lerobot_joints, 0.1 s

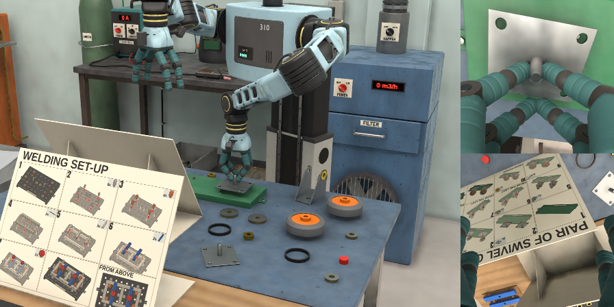R joints 100 -19 -62 24 -108 109 133, 549 56 1184, 0 0 -100, 0 100 0, 112, tips 19 -66 131, 19 66 131, -19 66 131, -19 -66 131. L joints 84 26 -121 125 -115 67 45, 275 68 862, -1 1 -100, 48 -88 -1, 6, tips 19 10 130, 19 -12 131, -19 -6 130, -19 5 130. Torso joints 770. Base. Camera 1463 1202 1495, -68 -66 -33, -70 71 1
{"right_j1.pos": 100.4, "right_j2.pos": -19.1, "right_j3.pos": -62.5, "right_j4.pos": 24.4, "right_j5.pos": -108.3, "right_j6.pos": 108.8, "right_j7.pos": 132.8, "right_grip.pos": 100, "right_thumb_x.pos": 18.6, "right_thumb_y.pos": -65.8, "right_thumb_z.pos": 131.2, "right_index_x.pos": 18.6, "right_index_y.pos": 65.7, "right_index_z.pos": 131.2, "right_middle_x.pos": -18.6, "right_middle_y.pos": 65.7, "right_middle_z.pos": 131.2, "right_ring_x.pos": -18.6, "right_ring_y.pos": -65.7, "right_ring_z.pos": 131.2, "left_j1.pos": 83.9, "left_j2.pos": 26.0, "left_j3.pos": -121.4, "left_j4.pos": 125.1, "left_j5.pos": -115.4, "left_j6.pos": 66.9, "left_j7.pos": 44.8, "left_grip.pos": 6, "left_thumb_x.pos": 18.6, "left_thumb_y.pos": 10.2, "left_thumb_z.pos": 130.3, "left_index_x.pos": 18.6, "left_index_y.pos": -12.5, "left_index_z.pos": 130.7, "left_middle_x.pos": -18.6, "left_middle_y.pos": -6.0, "left_middle_z.pos": 129.9, "left_ring_x.pos": -18.6, "left_ring_y.pos": 4.9, "left_ring_z.pos": 129.9, "t1.pos": 770.2, "forward.pos": 0.0, "left.pos": 0.0, "turn_left.pos": 0.0}

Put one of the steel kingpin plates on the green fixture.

{"right_j1.pos": 100.5, "right_j2.pos": -19.1, "right_j3.pos": -62.4, "right_j4.pos": 24.3, "right_j5.pos": -108.3, "right_j6.pos": 108.8, "right_j7.pos": 132.8, "right_grip.pos": 100, "right_thumb_x.pos": 18.6, "right_thumb_y.pos": -65.8, "right_thumb_z.pos": 131.2, "right_index_x.pos": 18.6, "right_index_y.pos": 65.7, "right_index_z.pos": 131.2, "right_middle_x.pos": -18.6, "right_middle_y.pos": 65.7, "right_middle_z.pos": 131.2, "right_ring_x.pos": -18.6, "right_ring_y.pos": -65.7, "right_ring_z.pos": 131.2, "left_j1.pos": 83.6, "left_j2.pos": 25.4, "left_j3.pos": -122.6, "left_j4.pos": 124.2, "left_j5.pos": -116.5, "left_j6.pos": 66.1, "left_j7.pos": 45.6, "left_grip.pos": 0, "left_thumb_x.pos": 18.6, "left_thumb_y.pos": 0.5, "left_thumb_z.pos": 126.0, "left_index_x.pos": 18.6, "left_index_y.pos": 3.8, "left_index_z.pos": 123.4, "left_middle_x.pos": -18.6, "left_middle_y.pos": 8.0, "left_middle_z.pos": 122.9, "left_ring_x.pos": -18.6, "left_ring_y.pos": -8.4, "left_ring_z.pos": 122.5, "t1.pos": 769.6, "forward.pos": 0.0, "left.pos": -0.1, "turn_left.pos": 0.0}
